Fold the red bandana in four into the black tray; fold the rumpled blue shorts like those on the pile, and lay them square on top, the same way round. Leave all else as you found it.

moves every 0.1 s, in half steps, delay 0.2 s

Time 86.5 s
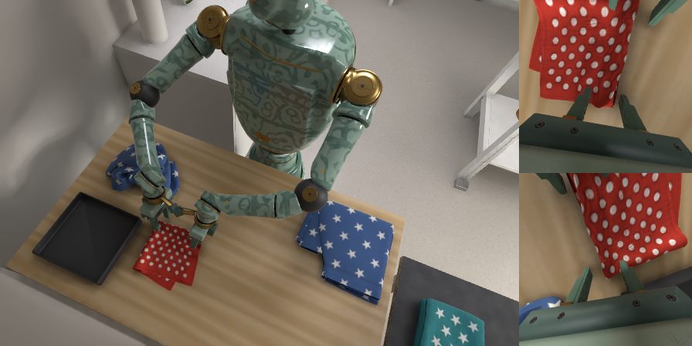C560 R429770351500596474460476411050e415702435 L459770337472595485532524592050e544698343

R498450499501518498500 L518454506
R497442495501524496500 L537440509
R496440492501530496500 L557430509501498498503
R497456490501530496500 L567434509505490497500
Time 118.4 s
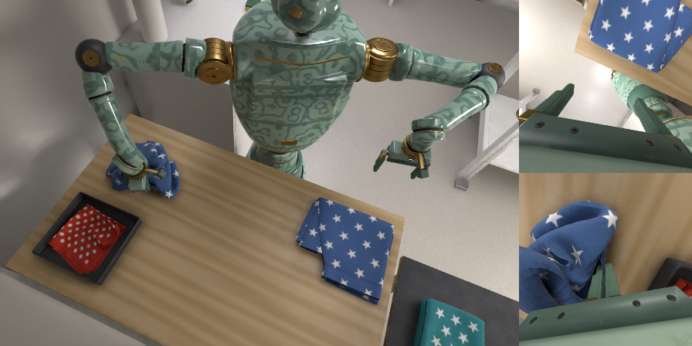C560 R412762382499600507509507401003e399650421 L617720376500600500402500520108e672664423

R516422490484498498500
R518422486482498496500e524426534
R521422486480500497500
R524422486481500498500
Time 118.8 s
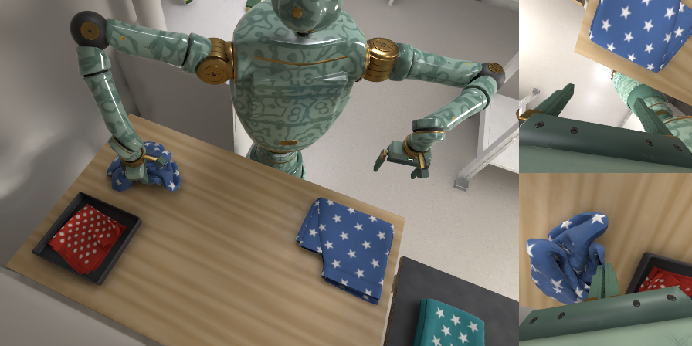C560 R415745380500600496510496401003e404632425 L617720376500600500402500520108e672664423

R525422484482498496500
R525424484482498496500
R525424484482498496500
R526424483484498498500
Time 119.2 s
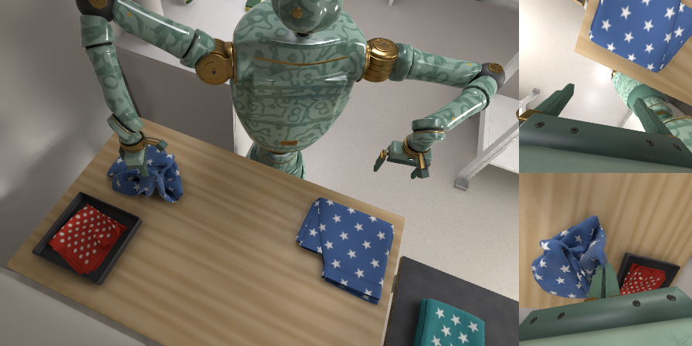C560 R420728376502598482510482402003e411620434 L617720376500600500402500520108e672664423

R528424484483500499500
R528424484481500498500e520490562
R528424484482498496500e507514572
R528424484482498496500e498528570
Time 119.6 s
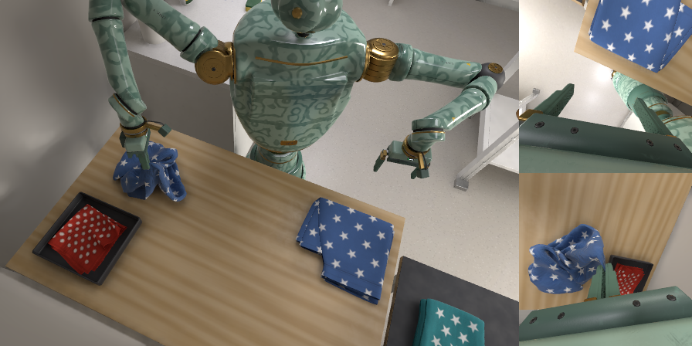C560 R426711373503595470511469405003e417614446 L617720376500600500402500520108e672664423

R529424482481498498500e494534562
R531424484483496499500e493538551
R531424484484494500500e489540537
R531424484486494502500e486540524
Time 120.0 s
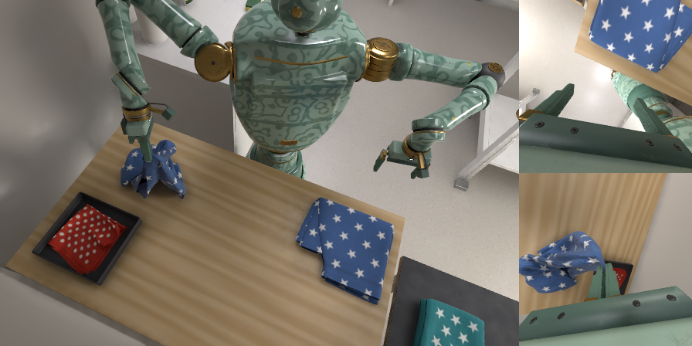C560 R432695369504590458512457410003e416620459 L617720376500600500402500520108e672664423

R531424484486494502500e481536511
R532424482484494500500e486524504
R532424482484494500500
R534424483486494502500
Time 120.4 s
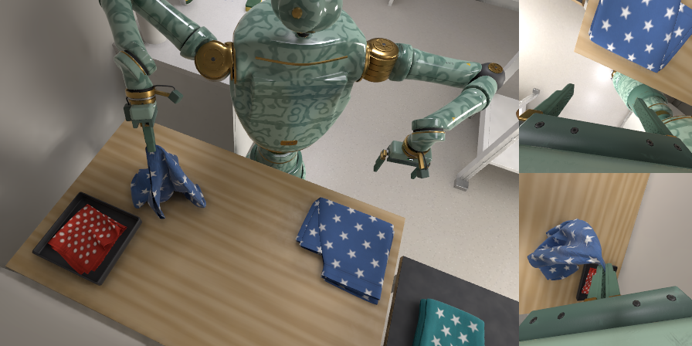C560 R440676365505585447517447417003e413627463 L617720376500600500402500520108e672664423

R535424484486494502500e491504488
R534426483484494500500e488508483
R532426482484494500500
R535426482484494500500
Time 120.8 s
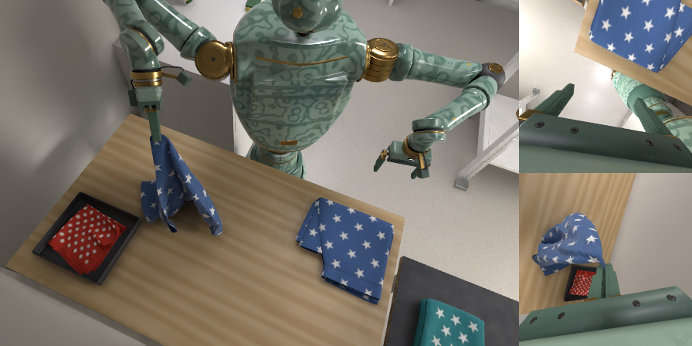C560 R447662362506580440521440423003e413626460 L617720376500600500402500520108e672664423

R538424484483494502500
R538426484483494502500
R538426481484494500500e504482475
R538426481484494500500e502482471
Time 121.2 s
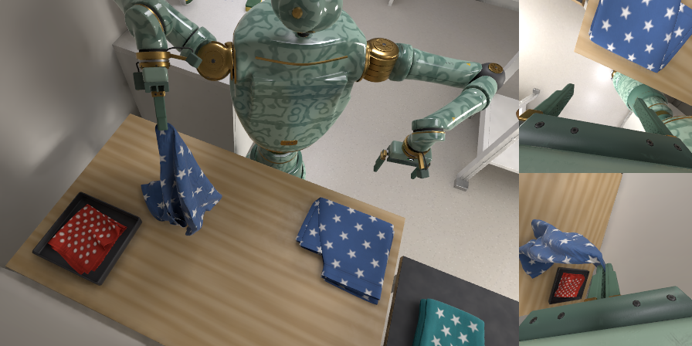C560 R454646358507573432525433431003e415621458 L617720376500600500402500520108e672664423

R538426481486494502500e505480474
R539426483485494503500e505480471
R539428483483494502500e505480471
R539428483483494502500e508480471
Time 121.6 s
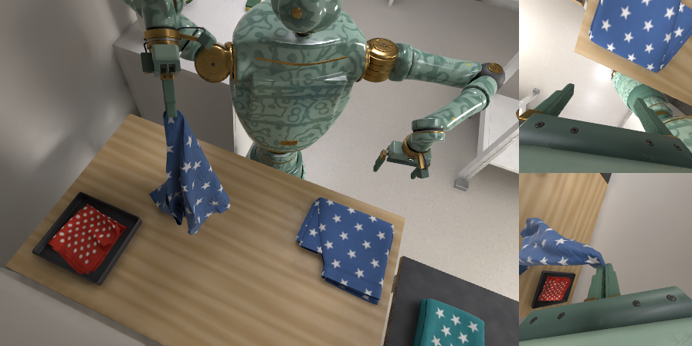C560 R463630354509566425529426439003e417616451 L617720376500600500402500520108e672664423

R539428483484492500500e512478469
R540430481484494500500e513480467
R538436484486494502500e512480469
R534444486486494502500e509486469
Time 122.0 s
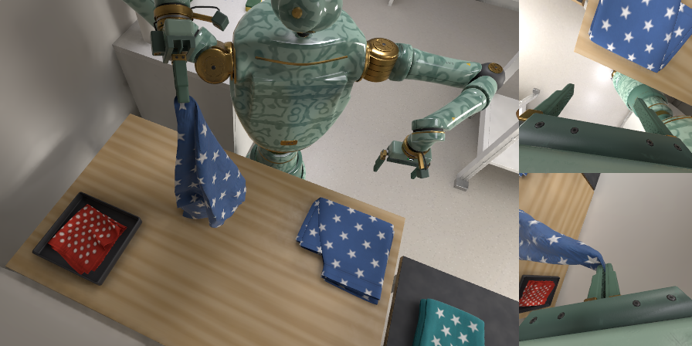C560 R473614349512556418533420450003e420610444 L617720376500600500402500520108e672664423

R524456489489496501500e507488478
R516472492493498499500
R508484499
hold
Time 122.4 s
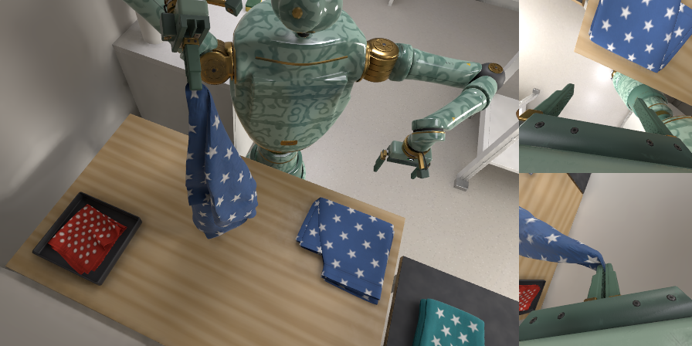C560 R478606347513552415535418455003e422607439 L617720376500600500402500520108e672664423

R499498502
hold
hold
hold
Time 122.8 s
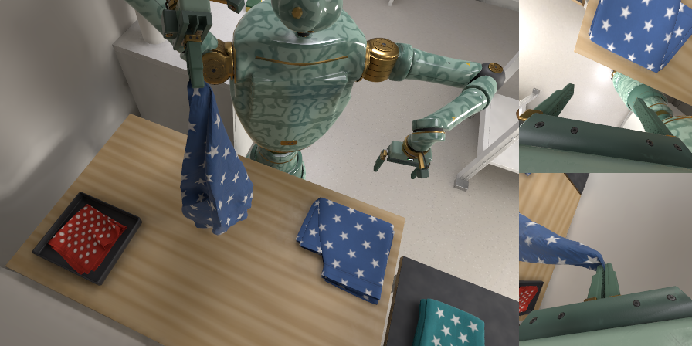C560 R478605347513551415535417456003e422607439 L617720376500600500402500520108e672664423

hold
hold
hold
hold
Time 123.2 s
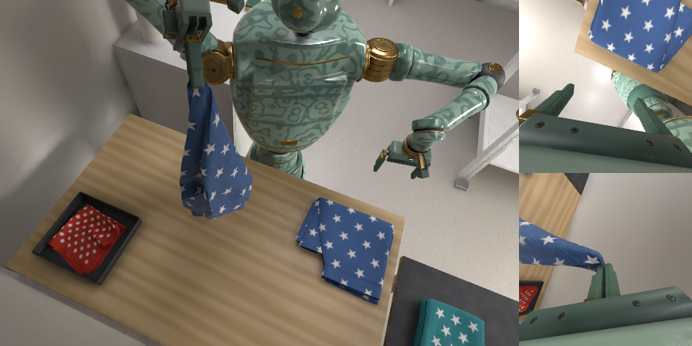C560 R478606347513551415535418456003e422607439 L617720376500600500402500520108e672664423

hold
hold
hold
hold
